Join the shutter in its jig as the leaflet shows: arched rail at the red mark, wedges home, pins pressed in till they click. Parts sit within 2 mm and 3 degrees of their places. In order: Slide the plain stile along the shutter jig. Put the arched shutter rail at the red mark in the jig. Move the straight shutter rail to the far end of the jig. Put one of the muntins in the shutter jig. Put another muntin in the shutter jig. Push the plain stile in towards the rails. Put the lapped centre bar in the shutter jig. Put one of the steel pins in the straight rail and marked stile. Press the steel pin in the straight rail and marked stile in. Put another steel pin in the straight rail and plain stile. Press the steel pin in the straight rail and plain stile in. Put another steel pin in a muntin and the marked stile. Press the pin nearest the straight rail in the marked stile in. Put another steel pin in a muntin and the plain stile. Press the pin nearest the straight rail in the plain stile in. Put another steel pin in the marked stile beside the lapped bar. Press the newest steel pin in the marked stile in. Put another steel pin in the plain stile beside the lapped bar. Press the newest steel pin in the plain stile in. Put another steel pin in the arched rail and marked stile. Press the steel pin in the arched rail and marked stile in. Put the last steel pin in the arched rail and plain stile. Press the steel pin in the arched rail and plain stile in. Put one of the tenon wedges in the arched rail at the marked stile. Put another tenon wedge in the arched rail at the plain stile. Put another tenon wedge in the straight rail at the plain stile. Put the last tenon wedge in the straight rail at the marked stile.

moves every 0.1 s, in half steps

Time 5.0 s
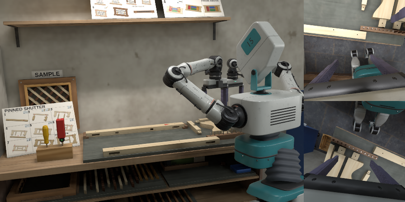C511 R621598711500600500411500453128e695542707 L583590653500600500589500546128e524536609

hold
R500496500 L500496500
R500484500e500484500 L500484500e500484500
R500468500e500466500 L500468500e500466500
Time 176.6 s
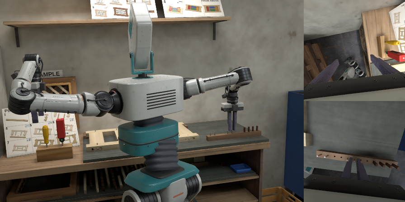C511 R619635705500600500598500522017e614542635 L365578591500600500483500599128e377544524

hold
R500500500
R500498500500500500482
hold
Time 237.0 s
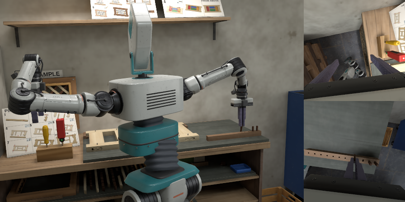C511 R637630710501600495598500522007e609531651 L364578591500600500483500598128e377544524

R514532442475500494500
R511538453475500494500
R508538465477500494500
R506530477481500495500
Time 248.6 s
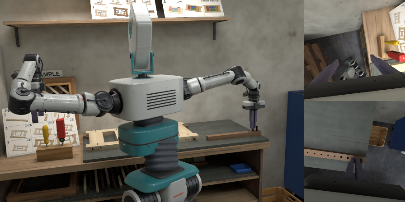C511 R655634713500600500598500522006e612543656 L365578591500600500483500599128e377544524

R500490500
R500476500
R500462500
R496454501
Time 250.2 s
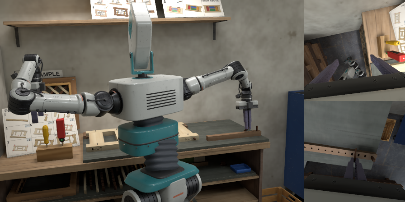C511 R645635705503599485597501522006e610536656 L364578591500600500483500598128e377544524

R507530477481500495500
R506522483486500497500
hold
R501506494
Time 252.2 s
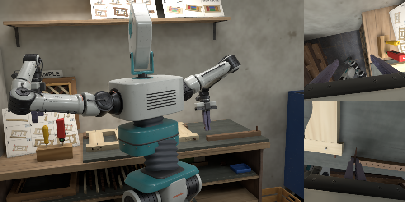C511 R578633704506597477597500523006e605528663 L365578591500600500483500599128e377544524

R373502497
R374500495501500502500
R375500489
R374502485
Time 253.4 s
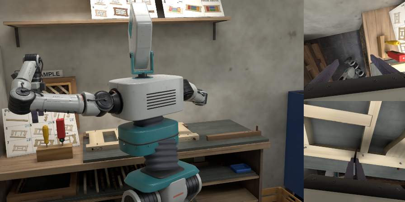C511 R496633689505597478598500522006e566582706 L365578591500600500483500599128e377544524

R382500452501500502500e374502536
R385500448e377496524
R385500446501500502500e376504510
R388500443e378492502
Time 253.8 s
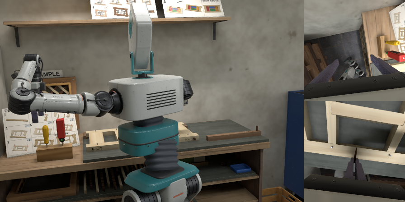C511 R470633678505598480598499522006e538583711 L365578591500600500483500599128e377544524

R389500441e381488492
R388500443e382494478
R387502440
R387500440501500504500
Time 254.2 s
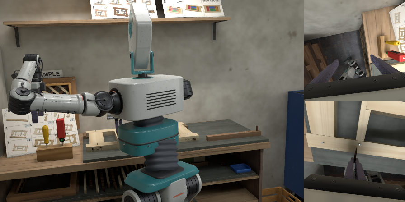C511 R446633665506598480597499522006e510581707 L365578591500600500483500599128e377544524

R390500443
R394502446
R407506451
R421508459
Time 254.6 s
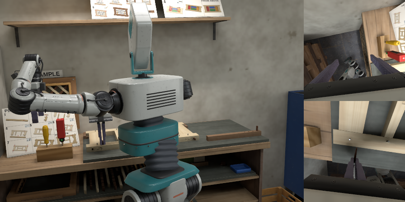C511 R423633653505598481597499522006e489578694 L365578591500600500483500599128e377544524

R436516466
R451524474501500502500
R468536486
R487542495
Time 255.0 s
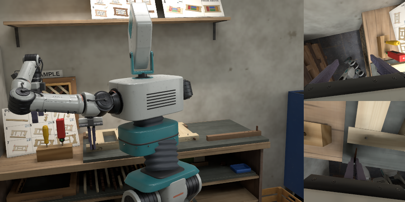C511 R412638647505598482597499523006e480578685 L365578591500600500483500599128e377544524

R498536500
R500522500
R500512500
hold
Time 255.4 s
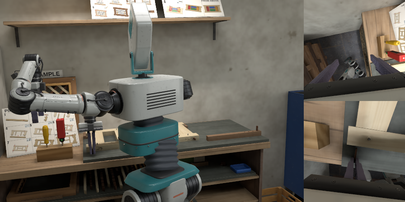C511 R412644647504598482597500522006e480581684 L365578591500600500483500599128e377544524

hold
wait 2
R500500502
R501502506502500500500
R500504510504500501500
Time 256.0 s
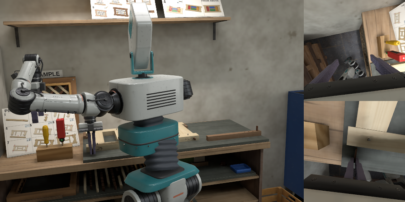C511 R412644648504598482597500522006e480581685 L365578591500600500483500598128e377544524

R499504512504500501500
R497502512
R497500512
R498500510
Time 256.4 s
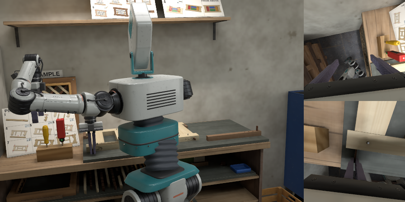C511 R411645650504599484597500522006e480580685 L365578591500600500483500598128e377544524

R497500514
R496500518
R495502521504502501500
R494502527
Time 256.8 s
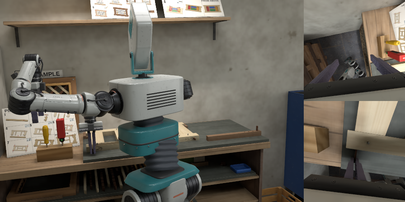C511 R411645650504598482597500523006e480580685 L365578590500600500483500598128e377544524

R500502502502500500500
R500502502504500501500
hold
hold
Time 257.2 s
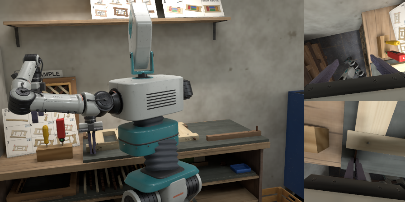C511 R411645650504598483597500523006e480580685 L365578591500600500483500599128e377544524

hold
hold
R501502504504502501500
R501502506
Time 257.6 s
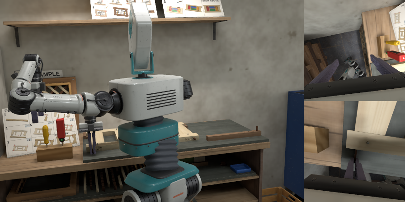C511 R411645650503599484598500522006e480580685 L365578591500600500483500599128e377544524

R501504506
R498504508
R498506508
R498508508
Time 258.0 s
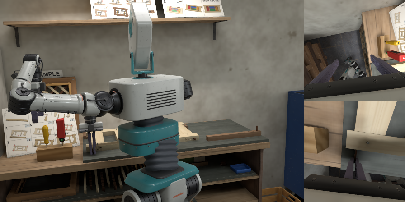C511 R411645650503599484598500522006e480580685 L365578591500600500483500599128e377544524

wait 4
R500502508
R500500508
R500498508
R498496508
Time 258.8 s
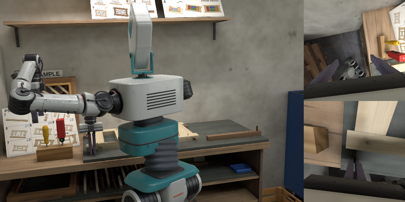C511 R411646650504599483597500522006e481581685 L365578591500600500483500598128e377544524

hold
R499494506
R498492508
hold
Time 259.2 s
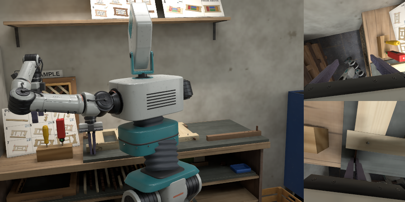C511 R411645650504599483598500522006e480580685 L365578591500600500483500599128e377544524

R498494508
hold
R498494508
R500494502
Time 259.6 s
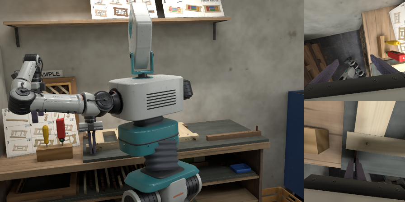C511 R411644651503599484598500522006e480580685 L365578591500600500483500599128e377544524

hold
R499494504
hold
hold
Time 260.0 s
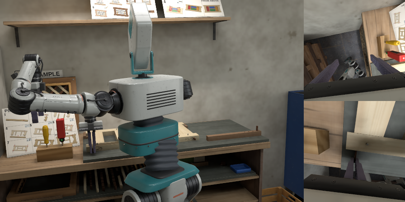C511 R411644651504599484598500522006e480580685 L365578591500600500483500599128e377544524

R500496500
hold
R500498500
R500502502506500501500
R499504504508500502500
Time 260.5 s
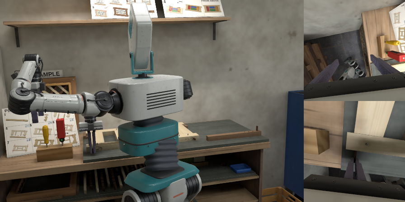C511 R411644652503599486598500522006e480580685 L365578591500600500483500599128e377544524

R501502506506500501500
R500502508
R498502510
R498500510
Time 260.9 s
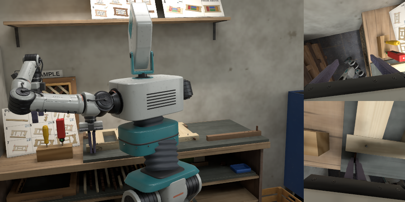C511 R411645653502599488598500522006e480579686 L365578591500600500483500599128e377544524

R498500510
R498500510
R498500510
R498500510
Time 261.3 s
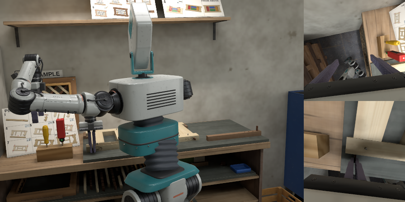C511 R410644655503599487598500522006e481579686 L365578591500600500483500599128e377544524

R497500512498500500500
R497500512
R497500512
R498500510
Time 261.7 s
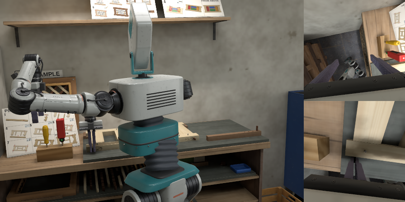C511 R410644657503599486598500522006e481579686 L365578591500600500483500599128e377544524

R497500512500500500500
R497500514
R497500512
R500500510500500500500
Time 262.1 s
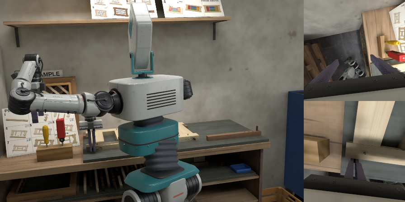C511 R409644659503599485598500522006e481578686 L365578591500600500483500598128e377544524

R499500514
R496502516
R496502516
hold
hold
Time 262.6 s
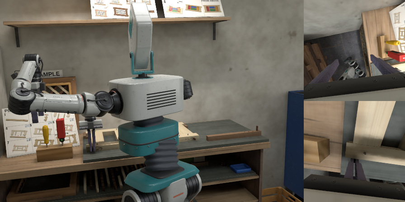C511 R409644659503599484597500522006e480578686 L365578590500600500483500598128e377544524

R500500508502500500500
R500500502500500500514
R500500500
hold
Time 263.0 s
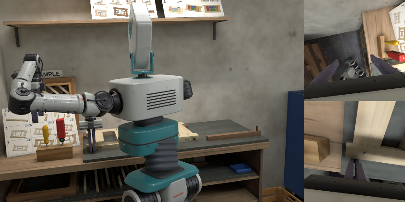C511 R409644659504599484597500522006e481578686 L365578591500600500483500599128e377544524

hold
hold
hold
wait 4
R500500498
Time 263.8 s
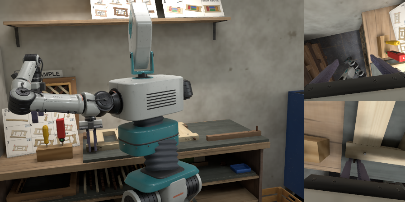C511 R409644659503599484598500522020e481578686 L365578591500600500483500599128e377544524

hold
hold
hold
R500488500
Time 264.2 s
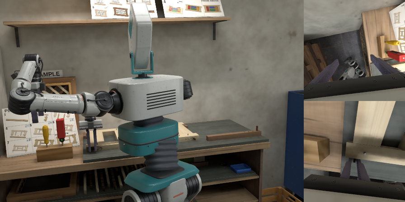C511 R410644659504599484597500522020e481578686 L365578591500600500483500599128e377544524

R500472500
R507452504
R519440508
R549444526
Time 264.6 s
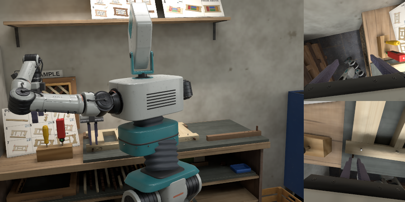C511 R413633660503599484597501522020e482574689 L365578591500600500483500599128e377544524

R583460542500500500500
R605478553502500500500
R614492558
R618498559500500498500
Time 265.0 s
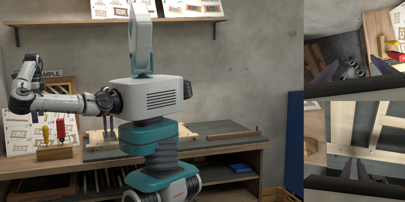C511 R435628672502599486598501522020e501574704 L365578591500600500483500599128e377544524

R618500559500500498500
R618502557
R618502557503500497500
R620502557
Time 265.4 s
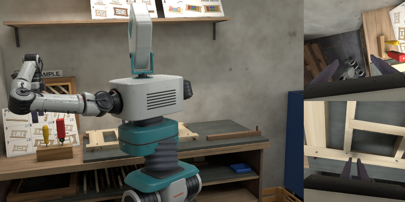C511 R461628685502599488598501522020e528575713 L365578591500600500483500599128e377544524

R621502555500498498500
R621502553502498499500
R622502549502500499500
R623502545
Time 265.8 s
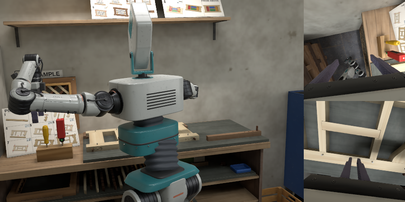C511 R488628696501599490598501522020e557572712 L365578591500600500483500599128e377544524

R623502543500500498500
R624500540502500499500
R625500536502500499500
R626500534502500499500
